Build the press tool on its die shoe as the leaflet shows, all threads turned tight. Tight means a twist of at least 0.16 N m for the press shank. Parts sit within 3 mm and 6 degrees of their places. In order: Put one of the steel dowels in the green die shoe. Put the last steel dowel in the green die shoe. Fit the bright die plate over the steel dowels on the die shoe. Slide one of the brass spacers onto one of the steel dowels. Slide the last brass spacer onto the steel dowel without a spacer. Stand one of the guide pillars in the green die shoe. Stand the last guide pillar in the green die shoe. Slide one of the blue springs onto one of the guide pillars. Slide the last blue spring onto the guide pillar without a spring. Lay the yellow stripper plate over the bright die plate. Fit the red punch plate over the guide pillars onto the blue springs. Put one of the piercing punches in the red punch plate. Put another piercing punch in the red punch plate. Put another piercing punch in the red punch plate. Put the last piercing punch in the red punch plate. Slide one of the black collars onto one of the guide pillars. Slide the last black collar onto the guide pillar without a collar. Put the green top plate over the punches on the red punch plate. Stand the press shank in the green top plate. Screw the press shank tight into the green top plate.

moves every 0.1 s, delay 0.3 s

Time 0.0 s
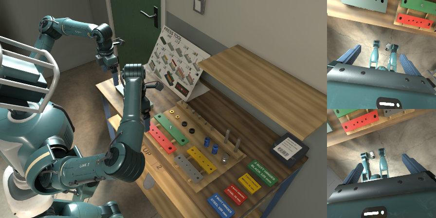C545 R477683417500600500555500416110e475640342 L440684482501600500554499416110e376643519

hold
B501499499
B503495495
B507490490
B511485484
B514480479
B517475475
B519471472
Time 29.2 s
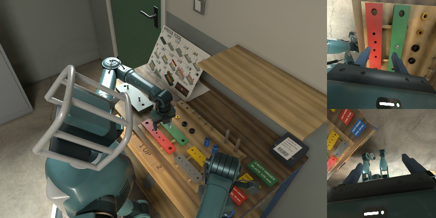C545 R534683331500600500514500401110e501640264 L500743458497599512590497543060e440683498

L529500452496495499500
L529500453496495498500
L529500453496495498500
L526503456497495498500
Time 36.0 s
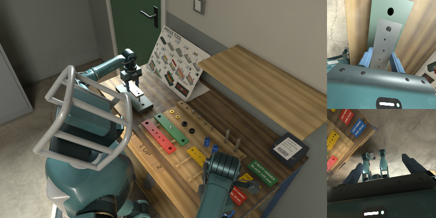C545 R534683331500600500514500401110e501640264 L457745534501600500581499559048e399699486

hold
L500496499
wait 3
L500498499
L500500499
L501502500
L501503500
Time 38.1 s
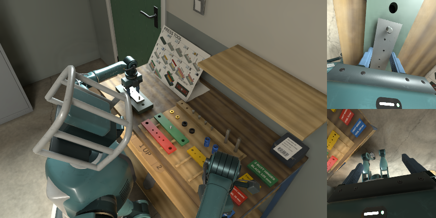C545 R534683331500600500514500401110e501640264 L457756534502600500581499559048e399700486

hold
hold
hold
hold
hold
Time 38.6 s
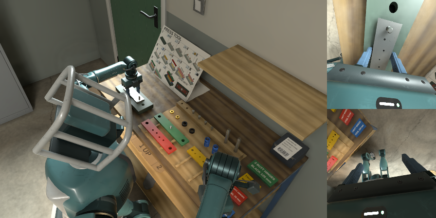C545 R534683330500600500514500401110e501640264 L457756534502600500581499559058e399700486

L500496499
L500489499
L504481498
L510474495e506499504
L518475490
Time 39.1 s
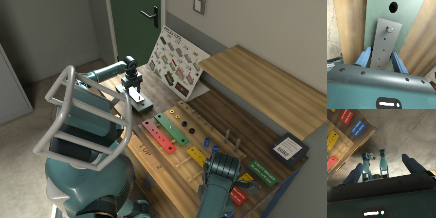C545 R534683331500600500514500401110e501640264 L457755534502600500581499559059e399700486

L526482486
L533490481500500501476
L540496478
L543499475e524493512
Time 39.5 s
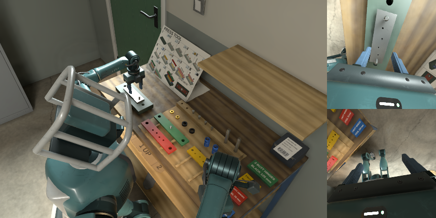C545 R534683330500600500514500401110e501640264 L463745531502600500581499559059e400699487

L544500475e527493512
L545500475
L544500475
L543500475
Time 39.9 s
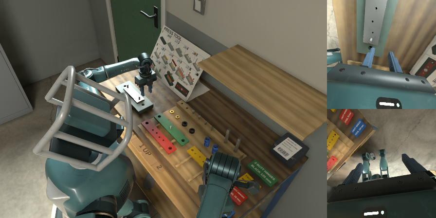C545 R534683330500600500514500401110e501640264 L479743521500600500581500559035e409695492

L543500476
L539503478
L534509481
L525516486
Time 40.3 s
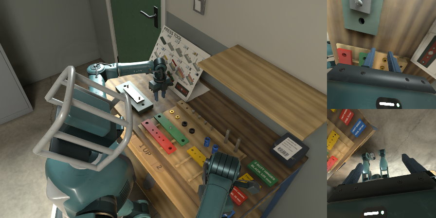C545 R534683331500600500514500401110e501640264 L498743511500600500581500559035e422690496

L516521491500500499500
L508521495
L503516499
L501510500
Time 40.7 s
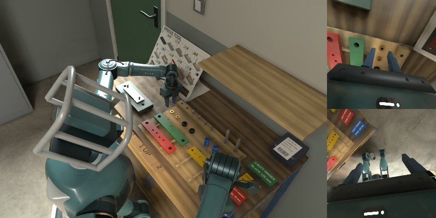C545 R534683330500600500514500401110e501640264 L511748504500600500581500559035e435685498

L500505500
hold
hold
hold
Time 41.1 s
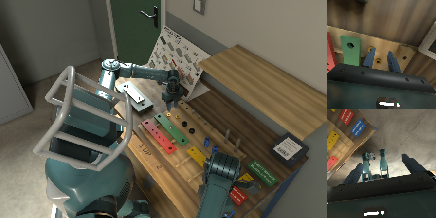C545 R534683331500600500514500401110e501640264 L513754503501600500581499559035e438685498

L500499499
L499499498
L497499496
L495499494
L495499493
L494499493
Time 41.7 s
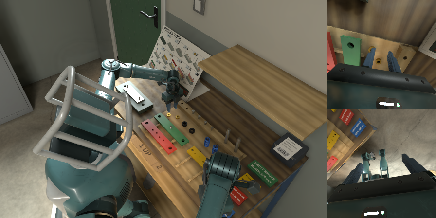C545 R534683330500600500514500401110e501640264 L512754502501600500581499559035e438685498

L494500493
L494500493
L495501493
L496501495
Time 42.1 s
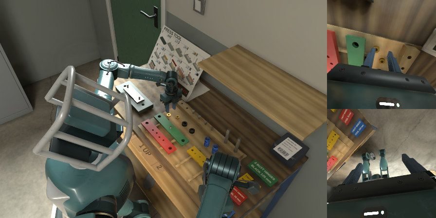C545 R534683330500600500514500401110e501640264 L510754500501600500581499559035e436686498

L498501497
hold
hold
hold
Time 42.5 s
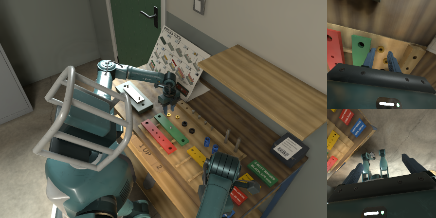C545 R534683330500600500514500401110e501640264 L508754497501600500581499559035e433686498

hold
L500501500
hold
L500501501
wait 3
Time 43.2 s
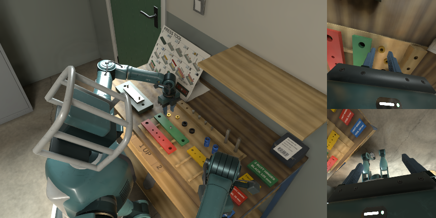C545 R534683330500600500514500401110e501640264 L508754497501600500581499559035e433686498

L500501500
L500504499
L500509499
L500513500
L500512500
L499509500
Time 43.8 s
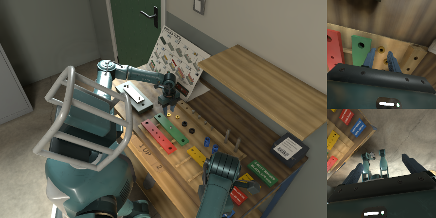C545 R534683330500600500514500401110e501640264 L508755497501600500581499559035e433686498

L500505500
hold
hold
L500500500500500500475
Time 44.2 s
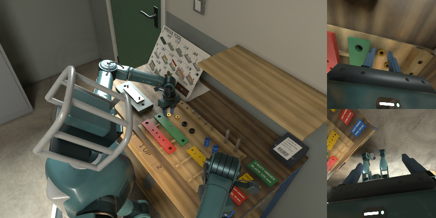C545 R534683331500600500514500401110e501640264 L508760497501600500581499559035e434687498

hold
hold
hold
hold
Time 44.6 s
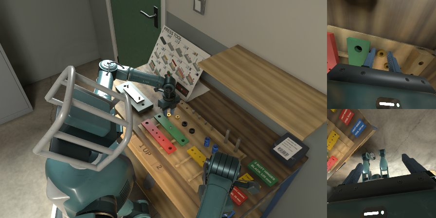C545 R534683330500600500514500401110e501640264 L508760497501600500581499559029e435687498

hold
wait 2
L499489500
L498478501
L494467505
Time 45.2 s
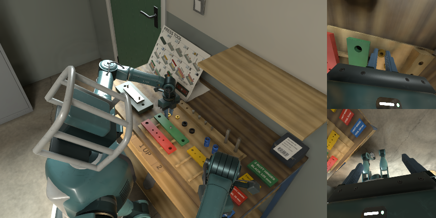C545 R534683330500600500514500401110e501640264 L508760497501600500581499559021e435687498

L489464511
L480470518
Re500500499 L472481523e473512495
L465491529
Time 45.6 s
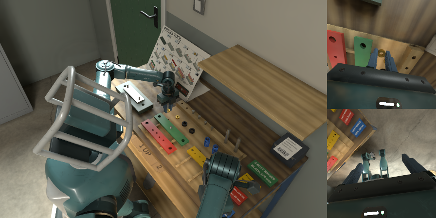C545 R534683330500600500514500401110e501640264 L506750498501600500581499559021e432687498

L462498532
L459501534
L459500534
L460500534e477511490
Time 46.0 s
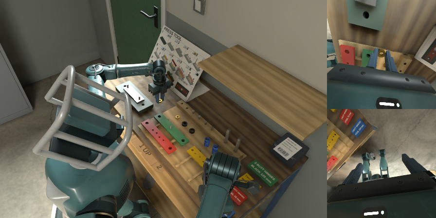C545 R534683331500600500514500401110e501640264 L494743509502600500581499559021e421691496

L460500534
L460500534
L460500534
L460500534e490505494
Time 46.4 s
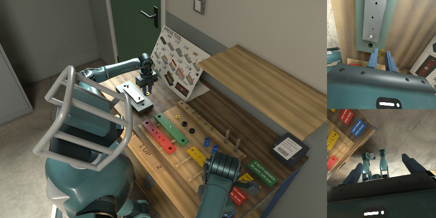C545 R534683330500600500514500401110e501640264 L476743523501600500581499559021e409696492

L462500532
L466501528
L472501524
L480502517
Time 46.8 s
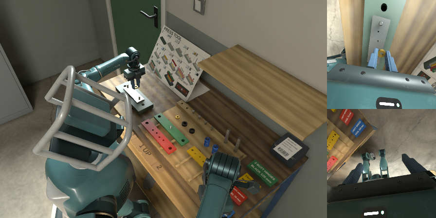C545 R534683331500600500514500401110e501640264 L459743537501600500581499559021e403698488

L488503511
L494502505
L499502502
L500501500
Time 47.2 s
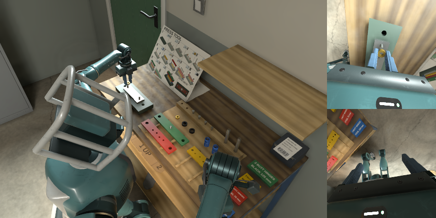C545 R534683331500600500514500401110e501640264 L449744546501600500581499559021e401697488

hold
hold
hold
L500501500
L500502500
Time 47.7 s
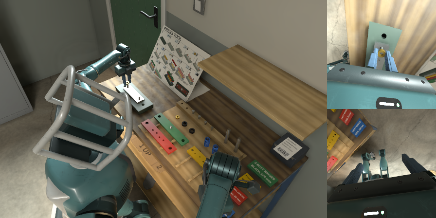C545 R534683330500600500514500401110e501640264 L448745547501600500581499559021e401697488

L500504500
L500506499
L500509499e500506499
L500511500
L500512500
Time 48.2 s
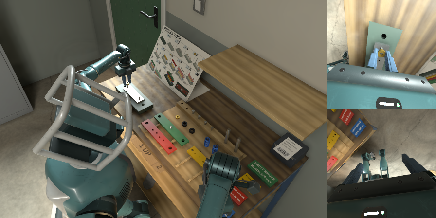C545 R534683330500600500514500401110e501640264 L448746547501600500581499559021e401697488

L500512500
L500508500
L500504500
L500502500
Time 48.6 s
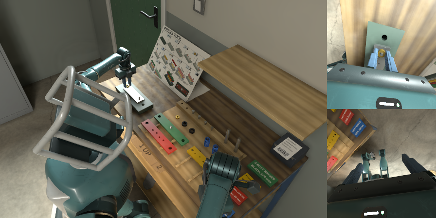C545 R534683331500600500514500401110e501640264 L448750547501600500581499559021e401699487

hold
hold
L500500500500500500512
hold
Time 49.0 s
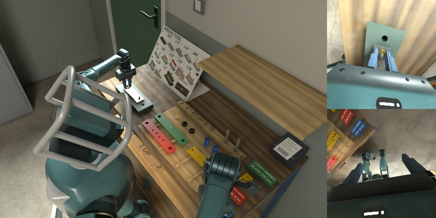C545 R534683330500600500514500401110e501640264 L448752547501600500581499559021e401699487

hold
hold
hold
hold
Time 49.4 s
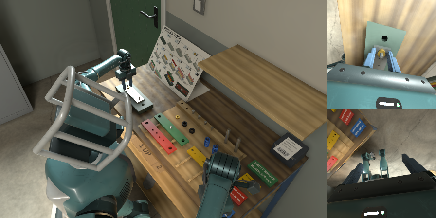C545 R534683330500600500514500401110e501640264 L448752547501600500581499559033e401699487

L501499500
L501494500
L502488499
L507483495
L513481490
L522484483
L530491477500500500503e506502503
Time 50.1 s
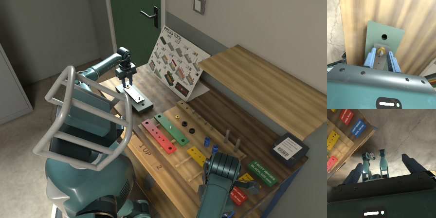C545 R534683331500600500514500401110e501640264 L448749547501600500581499559033e401698487

L537497473
L540499470
L542500468
L542500468
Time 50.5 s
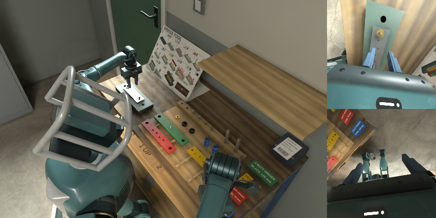C545 R534683330500600500514500401110e501640264 L459743539501600501581499559036e402698488

L542500468e520496509
L542500468
L542499468
L542500468
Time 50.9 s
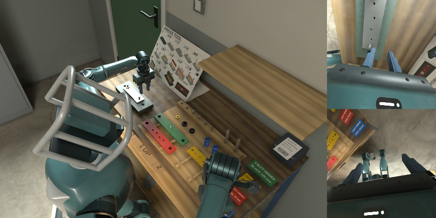C545 R534683330500600500514500401110e501640264 L476743526501600501581499559036e408695491

L542500469
L542500469
L542500468
L540501469
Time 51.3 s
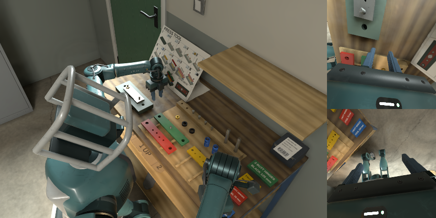C545 R534683330500600500514500401110e501640264 L494743512501600500581499559036e419692495

L536505473
L530512478
L521518485
L512522491
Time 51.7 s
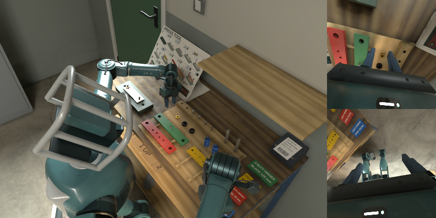C545 R534683330500600500514500401110e501640264 L512744499501600500581499559036e434685498

L505520495
L502515498
L500508500
hold
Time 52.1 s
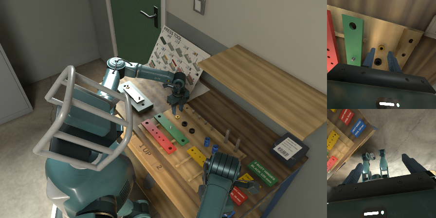C545 R534683330500600500514500401110e501640264 L520751493501600500581500559036e445683498

hold
hold
L500501500
L500504500
L500509500
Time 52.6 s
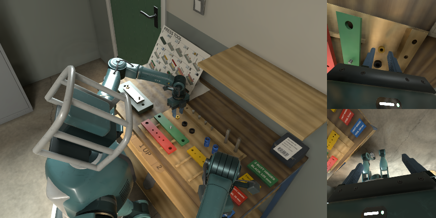C545 R534683330500600500514500401110e501640264 L520754493501600500581499559036e446684498

L500513500
L501512500e504498499
L500509500
L500504500
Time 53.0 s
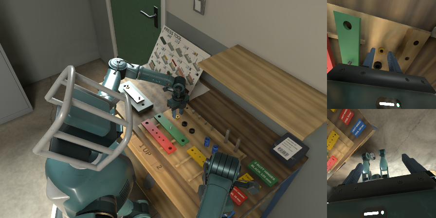C545 R534683330500600500514500401110e501640264 L520757493501600500581499559036e446684498

hold
hold
L501500500500500500474
hold
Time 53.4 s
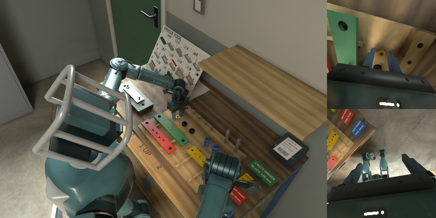C545 R534683330500600500514500401110e501640264 L520760493501600500581499559036e447683498

hold
hold
hold
hold
hold
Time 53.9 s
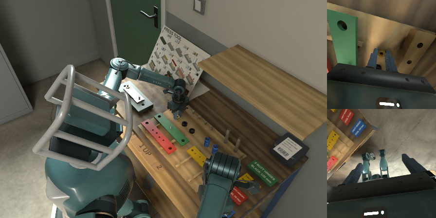C545 R534683330500600500514500401110e501640264 L520760493501600500581499559021e448683498

hold
L499489500
L498476501
L494465503
L488462506
L478472512
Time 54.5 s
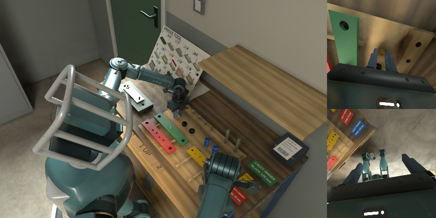C545 R534683331500600500514500401110e501640264 L520757493501600500581499559021e447683498

L467486518
L458496522e458516496
L453499525e455522493
L452500526e456522491
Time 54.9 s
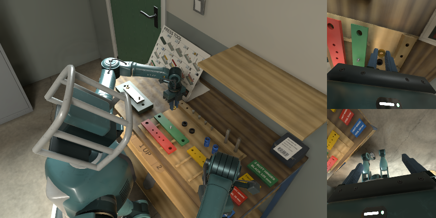C545 R534683330500600500514500401110e501640264 L513744497501600500581499559021e439683498

L451500527
L450500527
L451500526
L456501523e470512485
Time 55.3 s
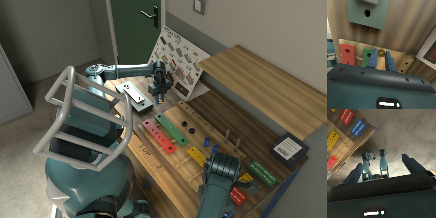C545 R534683331500600500514500401110e501640264 L493744507502600500581499559021e420691496

L462501520e477510487
L473501515e486508491
L482501510
L492501505
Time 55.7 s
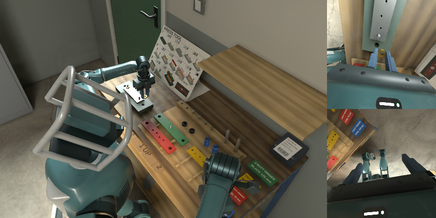C545 R534683331500600500514500401110e501640264 L473744517501600500581499559021e405697490

hold
L500501500
hold
hold
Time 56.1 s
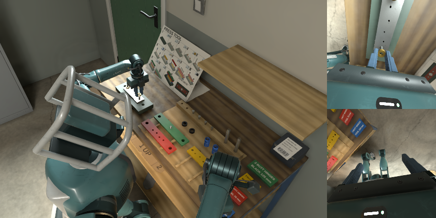C545 R534683330500600500514500401110e501640264 L467744521501600500581499559021e400700486

hold
L500501500
L500502500
L500504500
L500506500
L499509500
L499511500
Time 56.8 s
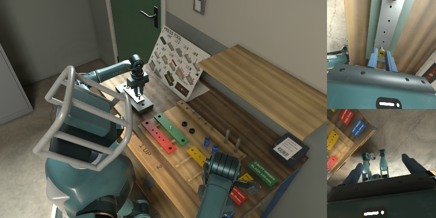C545 R534683330500600500514500401110e501640264 L467745521501600500581499559021e400700486

L500512500
L500511500
L500508500
L500505500
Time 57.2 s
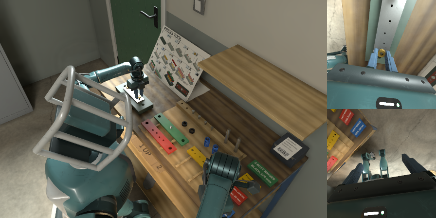C545 R534683330500600500514500401110e501640264 L467748521501600500581499559021e400700486

hold
hold
hold
L500500500500500500512
